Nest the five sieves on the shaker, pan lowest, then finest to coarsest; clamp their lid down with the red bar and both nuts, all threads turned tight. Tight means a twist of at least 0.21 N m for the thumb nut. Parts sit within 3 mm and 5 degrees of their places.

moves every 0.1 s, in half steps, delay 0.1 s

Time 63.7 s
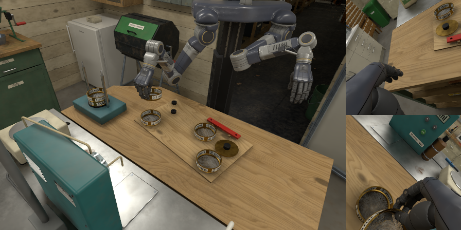C538 R468647480500600500454500411000t516539624i527550624m506551625r490543556l478542551e502653549 L642633465500600500528500596096t515512623i521394624m504394625r487393622l472396602e593617519

R409478552e464472519
R409478552500504500500e464468519
R409478552
R408478550499504502500
R407478545
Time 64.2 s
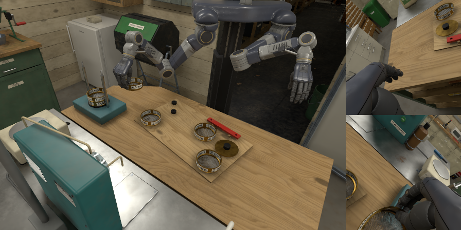C538 R442641494500600500451500413000t516540624i523552625m506551625r490543556l478542551e492643553 L642633465500600500528500596096t515512623i521394624m504394625r487393622l472396602e593617519

R408478533
R405480515
R407484486
R414486456502498501500
R427496438502494501500
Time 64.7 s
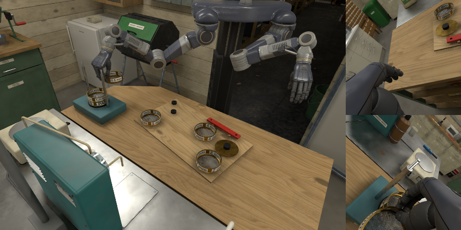C538 R415636497500600500450500413000t516540624i523552625m506551625r490543556l478542551e480625549 L642633465500600500528500596096t515512623i521394624m504394625r487393622l472396602e593617519

R440508432499494502500
R456518444499496502500
R477522464t501534481i496484492
R492520482
hold
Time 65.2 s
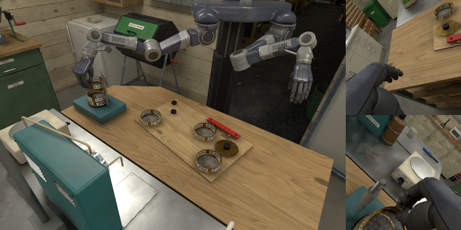C538 R402640483501600500454500411000t516540624i524552625m506551625r490543556l478542551e477613538 L642633465500600500528500596096t515512623i521394624m504394625r487393622l472396602e593617519

R502502501499498502500
hold
hold
R500502500
R499506497
